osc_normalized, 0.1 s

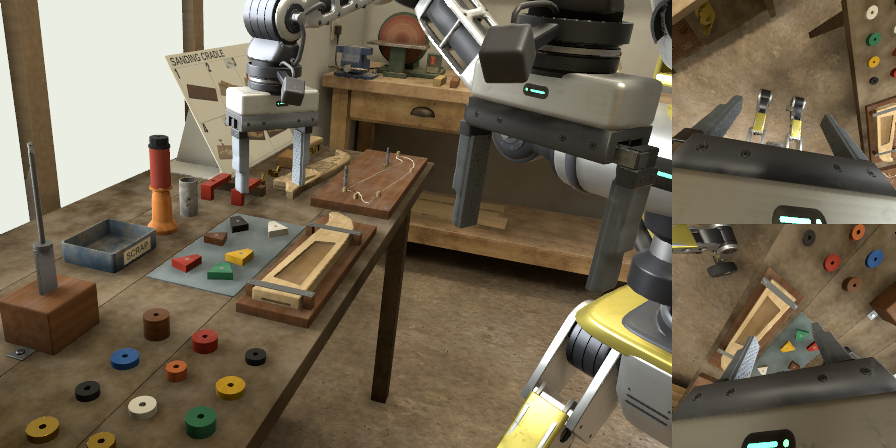R 366 -389 188, 0 0 -100, 100 -2 0, 75. L 401 43 277, 0 0 -100, 0 -100 0, 110. Camera 752 280 439, -55 -74 -37, -82 58 7

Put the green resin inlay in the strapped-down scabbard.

[0.015, -0.049, -0.066, -0.004, -0.001, -0.264, -0.25, 0.000, 0.000, 0.000, 0.000, 0.000, 0.000, -1.00]
